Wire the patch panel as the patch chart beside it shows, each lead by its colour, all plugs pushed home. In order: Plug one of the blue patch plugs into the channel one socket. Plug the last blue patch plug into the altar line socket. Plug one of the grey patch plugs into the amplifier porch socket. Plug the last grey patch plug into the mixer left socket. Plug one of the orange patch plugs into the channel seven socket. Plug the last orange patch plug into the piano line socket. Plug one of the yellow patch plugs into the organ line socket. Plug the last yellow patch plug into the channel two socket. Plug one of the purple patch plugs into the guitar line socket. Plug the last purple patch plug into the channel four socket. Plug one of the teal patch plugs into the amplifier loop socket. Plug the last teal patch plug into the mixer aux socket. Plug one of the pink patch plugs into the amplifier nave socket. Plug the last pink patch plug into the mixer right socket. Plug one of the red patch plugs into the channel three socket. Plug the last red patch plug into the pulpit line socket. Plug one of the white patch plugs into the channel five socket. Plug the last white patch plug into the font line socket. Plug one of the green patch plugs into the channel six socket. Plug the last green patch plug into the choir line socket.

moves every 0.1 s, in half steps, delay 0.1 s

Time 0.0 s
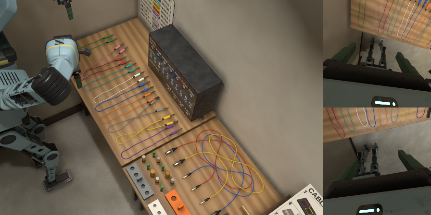C557 R416796473501600500555500417110e423714401 L399770552500600501555501416110e325695559

hold
R500508500 L502512502498500502500e508524539
R502528502498500502500e503504514 L504532501e519566594
R503548504497500505500e506514519 L505554505497500505500e528606627
R501552506e507526515 L502558508e530630627
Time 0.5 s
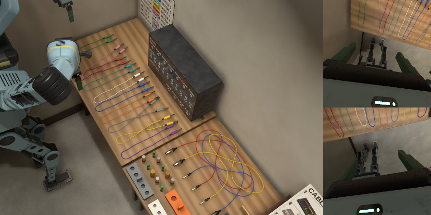C557 R416800472500600500555500417110e423714403 L400774549498600501554502416110e327701568

R498504521496500503500e510506508 L496492513502502498500
R500530510492500510500
L498504509500500498500
hold
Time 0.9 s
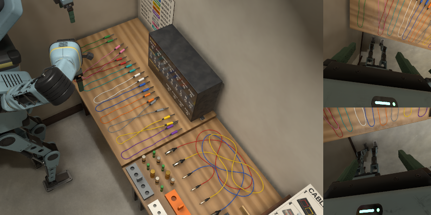C557 R417800473500600500555500417110e423714403 L400774550498600501554502416110e327702569

hold
L496500509
Le500494490
Le499490484
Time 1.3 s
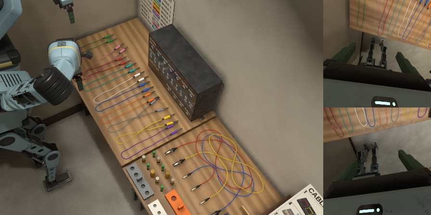C557 R417800473500600500555500417110e423714403 L400774550499600501554502416110e327702568

R497500505 L497500505500500500500
L498500500
B500499500
L500502500 B501496500
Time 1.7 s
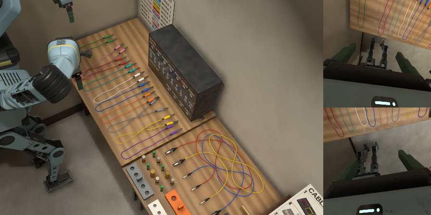C557 R416799474500600500556500417110e423714403 L399774551499600501554502416110e327701567

B503492499
B505488499
B506484499
B506480499
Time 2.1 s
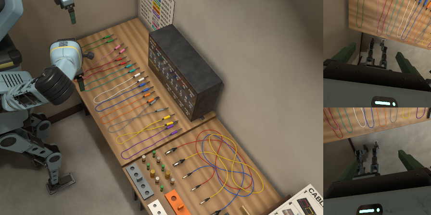C557 R420800471500600499555500417110e427714400 L403774548499600501554502416110e331701564

B507478499
B509475499
B510472499
B511469499
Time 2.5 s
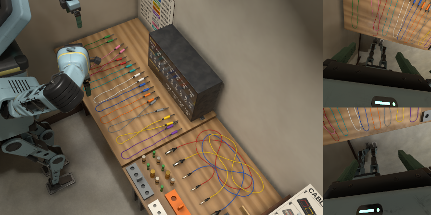C557 R428799465500600500555500417110e433714395 L411774542499600501554502416110e337701559

B511467499
B512466498
B513464498
B513462498
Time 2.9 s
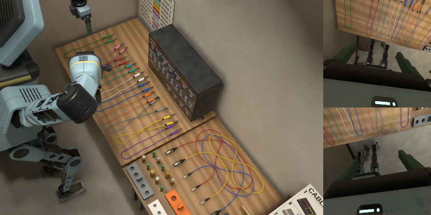C557 R440800455500600500555500416110e444714386 L423774532499600501553502415110e350701550

B513461499
B513461499
B514461498
B514462498
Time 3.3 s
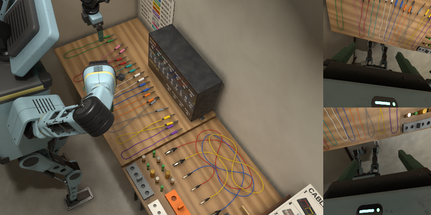C557 R454800443500600500554500416110e458714374 L438774521499600501553502415110e364701539

B513462498
B513463498
B512464498
B512465499
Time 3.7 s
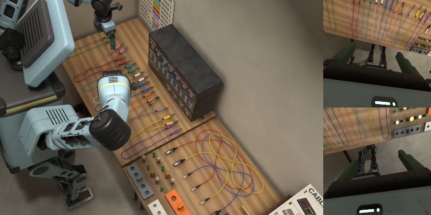C557 R469800431500600500554500416110e474714360 L454774508499600501552502415110e381701526

B511467499
B511470499
B510473499
B508476499
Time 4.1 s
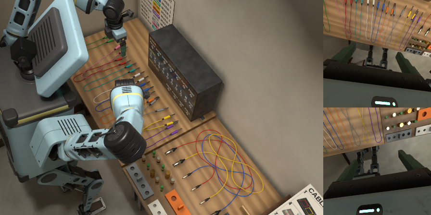C557 R479800423500600500554500416110e483714353 L464774500499600501552502415110e390701519

B507479499
B506482499
B505485499
B504489499
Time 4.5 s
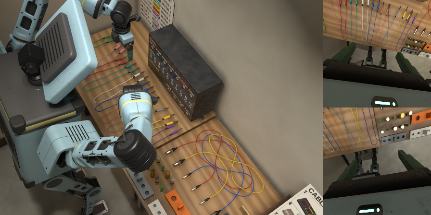C557 R487800416500600500553500415110e491714345 L472774494499600501552502415110e399701512

B503493500
B501496500
hold
hold
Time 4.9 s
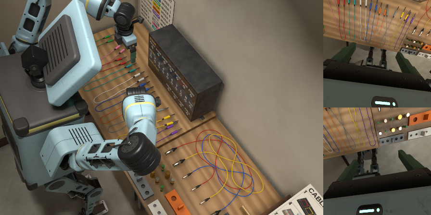C557 R488800415500600500553500415110e493714344 L473774493499600501552502415110e401701510

hold
hold
hold
hold
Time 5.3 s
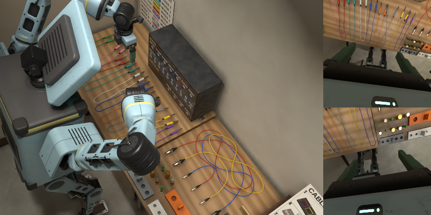C557 R488800415500600500553500415110e493714344 L473774493499600501552502415110e401701510

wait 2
L500502500
L501504496498502500500
L500508492498504500500
L502510489498506500500
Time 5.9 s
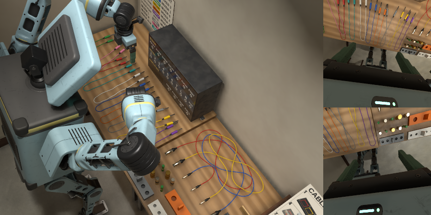C557 R488800415500600500553500415110e493714344 L473775492498600501551501414110e402701511

L501514485496508503500e510512510
L502518481495508503500e514518518
L502520481494510501500e514518518
L503520477494512501500e515518515
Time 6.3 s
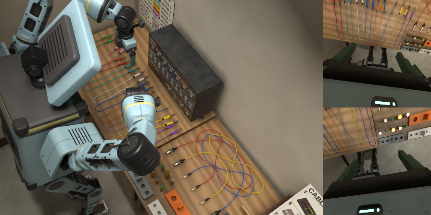C557 R488800415500600500553500415110e493714344 L474778489497600498546499411110e404704513

L500526471492514502500e520524518
L502528467490516502500e520526518
L501528465488516502500e522530520
L501526463488516500500e521534524
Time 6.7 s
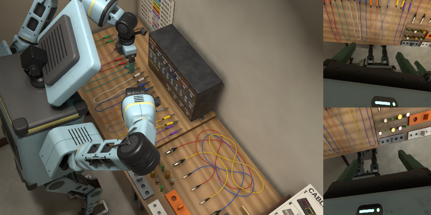C557 R488800415500600500553500415110e493714344 L474783482495600492536494407110e409710517

L498526462486518501500e520536527
L498528458484518501500e526542525
L499524455483520497500e522542526
L497528454481520498500e524552528
